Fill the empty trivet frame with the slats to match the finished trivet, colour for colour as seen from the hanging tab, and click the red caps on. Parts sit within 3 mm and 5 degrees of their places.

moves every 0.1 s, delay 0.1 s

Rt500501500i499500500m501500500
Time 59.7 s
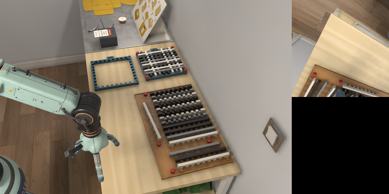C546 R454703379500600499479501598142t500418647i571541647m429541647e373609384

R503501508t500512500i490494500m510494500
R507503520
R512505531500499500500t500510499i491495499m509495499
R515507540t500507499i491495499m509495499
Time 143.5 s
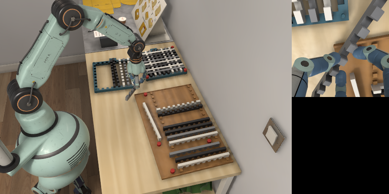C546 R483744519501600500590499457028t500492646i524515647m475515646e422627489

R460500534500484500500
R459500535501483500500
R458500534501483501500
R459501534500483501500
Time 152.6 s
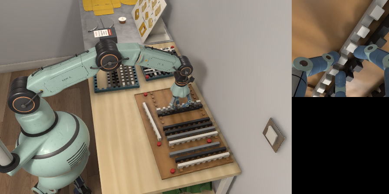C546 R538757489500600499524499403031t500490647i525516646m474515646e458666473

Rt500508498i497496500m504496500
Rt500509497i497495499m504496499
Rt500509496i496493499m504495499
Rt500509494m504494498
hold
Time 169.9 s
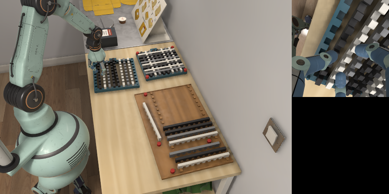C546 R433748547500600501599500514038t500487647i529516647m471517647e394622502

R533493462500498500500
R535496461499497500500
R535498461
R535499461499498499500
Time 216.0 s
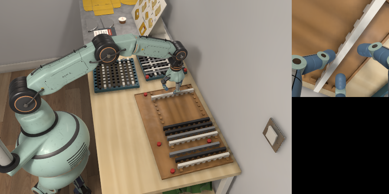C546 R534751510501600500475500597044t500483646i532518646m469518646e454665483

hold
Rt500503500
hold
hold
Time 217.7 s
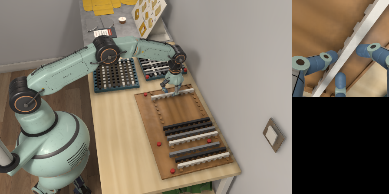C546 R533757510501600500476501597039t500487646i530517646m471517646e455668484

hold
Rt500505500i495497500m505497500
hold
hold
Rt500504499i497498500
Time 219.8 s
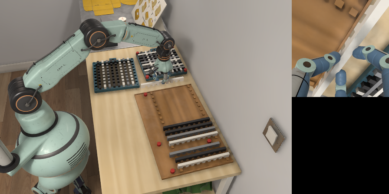C546 R518745523501600500478500597028t500492648i524515648m476515648e443650490

R458500532500501500500
R459500531500501501500
R458500532500501501500
R459499532
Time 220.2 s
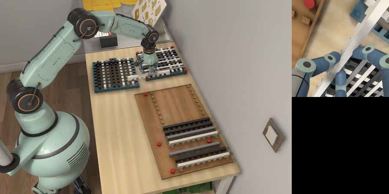C546 R497744539501600500479501598028t500492648i524515648m476515648e430642499

R459499531
R458500531500501501500
R458500532
R459500531501501500500
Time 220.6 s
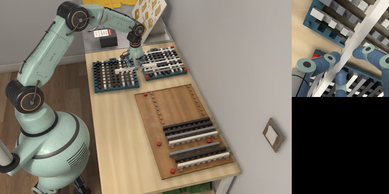C546 R482744551501600500480501598028t500492648i524515648m476515648e422639504

R460500531501501500500
R458501532
R460503531500501501500
R462505529
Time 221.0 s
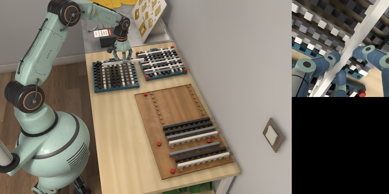C546 R464745566501600500481500598028t500492648i524515648m476515648e412638510

R467506525500501500500
R478511516
R489515508
R497511503
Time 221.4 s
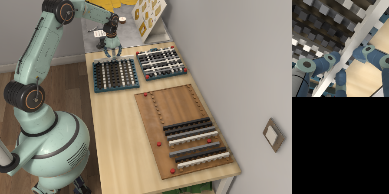C546 R450748576501600500483500599028t500492648i524515648m476515648e406640516

hold
hold
hold
R500500500500501500500
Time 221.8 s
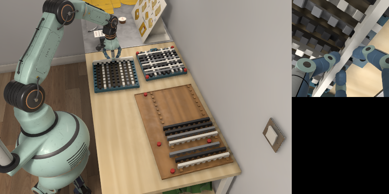C546 R449751577501600500483500599028t500492648i524515648m476515648e406642517

R500500500500502500500
R499503500
R499507500
R500507500
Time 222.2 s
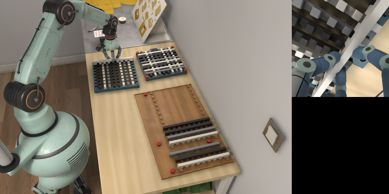C546 R449751577501600500484500599028t500492648i524515648m476515648e406642518

R500506500
R500505500
R500505500
hold
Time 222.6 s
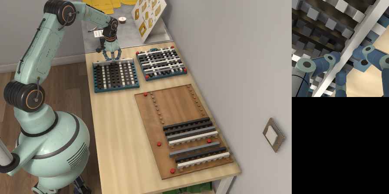C546 R449754577501600500484500599027t500492648i524515648m476515648e406643518

hold
hold
Rt500491500i509505500m494503500
Rt500487499i513507499m491505500
Rt500489498m489506500
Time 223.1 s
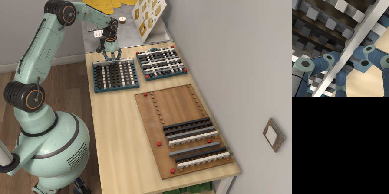C546 R449755577501600500484500599033t500488647i527516647m474516648e407643519

Rt500495500i506504500m494504500
R500501500t500503501i502501502m496502501
Rt500505502i499498503m499500502
Rt500505500i495496503m501498502
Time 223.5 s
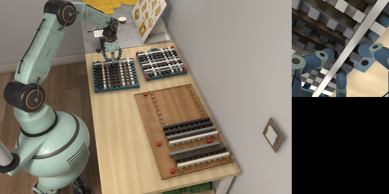C546 R449754577501600500484500599043t500483648i530520647m470519647e407643518

Rt500503500i494494503m503496502
Ri494494501m503495501
Ri496496499m503495500
Ri501501497m501497499
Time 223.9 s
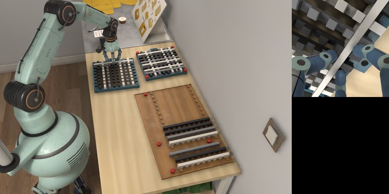C546 R449755577501600500484500599033t500486648i525514650m474515649e407643519

Ri507506497m499501499
Ri508506497m498504498
Ri503503499m497504499
R501493499
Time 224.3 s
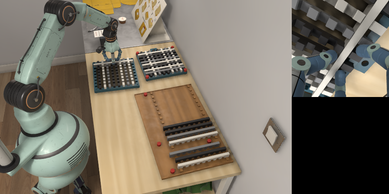C546 R449755577501600500484500599038t500486648i530519646m473516647e407643519

R502483498i499499501m499501500
R509479489m499500500
R520483476t500501499i500499500
R530488466500499500500i500499500
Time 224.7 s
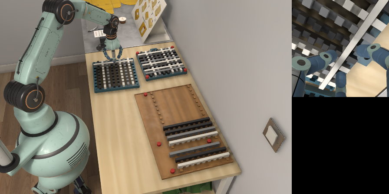C546 R452748574501600500484500599039t500486648i529518647m472517647e406640516

R534493461t500500499
R536496459500499500500
R535498458m499500499
R535499458
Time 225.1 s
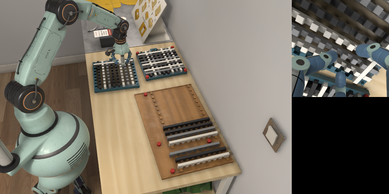C546 R466745556501600501483499599038t500486647i529517647m471517647e413635507

R535500459499499500500
R536500459
R535500460500499499500
R535500459500499499500
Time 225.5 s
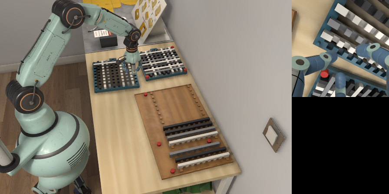C546 R482745538500600500482500598039t500486647i529517647m471517646e421633499

R535500459499499500500
R535500459499499500500
R536500459
R535500459500499500500
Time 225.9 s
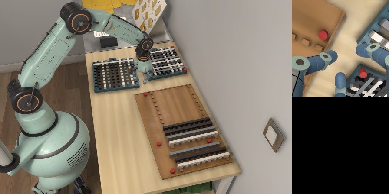C546 R497745520500600500480500598039t500486647i529517647m471517646e429634490

R535500459
R535500460500499499500
R535501459499499499500
R534500460
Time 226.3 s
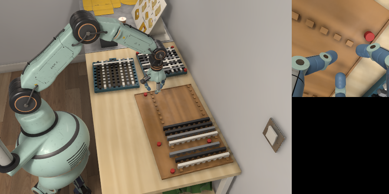C546 R511745502500600500479500598039t500486647i529517647m471517646e438638481

R535500459500499500500
R535500459
R535501460
R535502459499499499500
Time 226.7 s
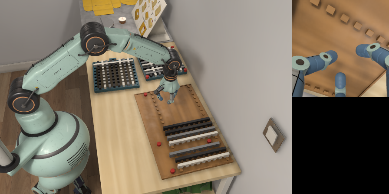C546 R526745483500600500478500597039t500486647i529517647m471517646e447645471

R536503459
R534504461500499499500
R531505465
R524509472
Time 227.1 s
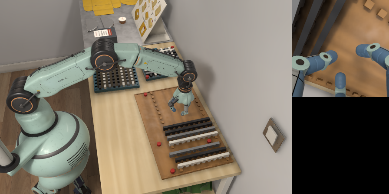C546 R541746465500600500476500597039t500486647i529517647m471517646e457657461

R514514484
R506513493
R502506498
hold
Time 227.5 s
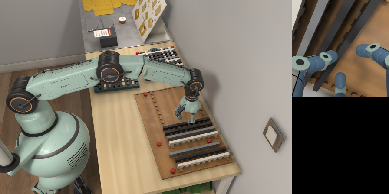C546 R546751459501600500476500597039t500486647i529517647m471517646e461668456

hold
R500501500
R500506500
R499510499
R500511499
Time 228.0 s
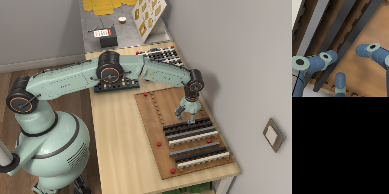C546 R546752459501600500476500597039t500486647i529517647m471517646e462668456

R500510500
R500508500
R500506500
hold
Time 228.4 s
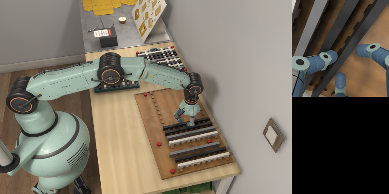C546 R546756459501600500476500597039t500486647i529517647m471517646e462670456

hold
hold
Rt500506500i495497500m505497500
hold
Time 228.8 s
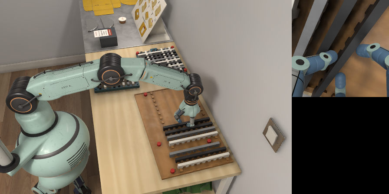C546 R546757459501600500476500597039t500486647i529517647m471517646e462670456

hold
Rt500504499i497498499m503498500
Rt500505499i497496499m504497500
Rt500506498i496495499m505495500
Rt500507497i495494498m505494499
Rt500508496i495493498m505493499
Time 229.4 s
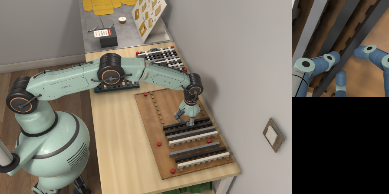C546 R546757459501600500476500597029t500491648i525515647m476515647e462670456

Rt500508494i496492497m504493497
hold
hold
hold
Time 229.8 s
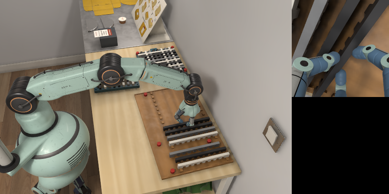C546 R546757459501600500476500597027t500491646i524514646m477514647e462670456

R500490500
R498480502
R492474509
R483474518
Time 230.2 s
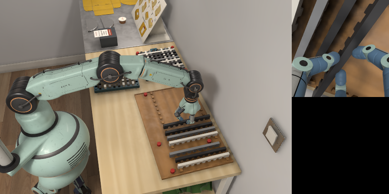C546 R545750460501600500476500597027t500490646i524514646m477514646e460665457

R474481529
R467488537
R464494540499501501500
R464497541
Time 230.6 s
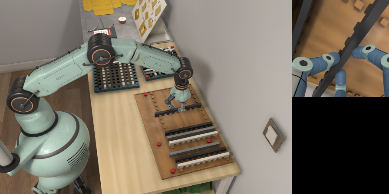C546 R534745473501600500477501597027t500490646i524514646m477514646e454652463

R464499541
R464500540501501500500
R463500541
R464499540
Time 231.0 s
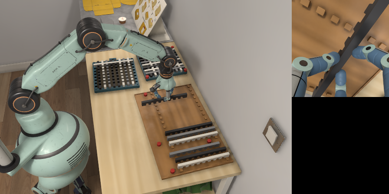C546 R519744491501600500478501598027t500490646i524514646m477514646e444641473

R464499540500501501500
R464500540
R464500540
R464500540
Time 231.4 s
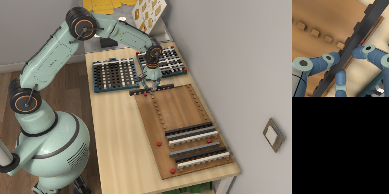C546 R503744509501600499479501598027t500490646i524514646m477514646e435635483

R464500541500501501500
R464500541
R465500540501501500500
R464500540
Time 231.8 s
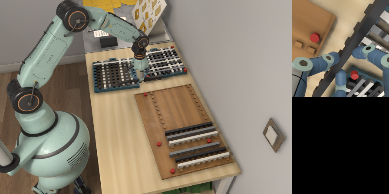C546 R488744527501600499480501598027t500490646i524514646m477514646e426632492

R464499540
R464500540500501501500
R465500540
R465501540
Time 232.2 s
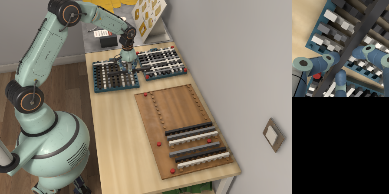C546 R473744545501600500481501598027t500490646i524514646m477514646e417632500

R465501539
R464502539501501500500
R466504538
R471506533
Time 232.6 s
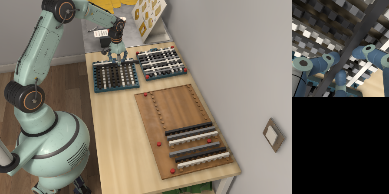C546 R457745562501600500482500598027t500490646i524514646m477514646e409633508

R481512522
R491515511
R497512504
R499504501
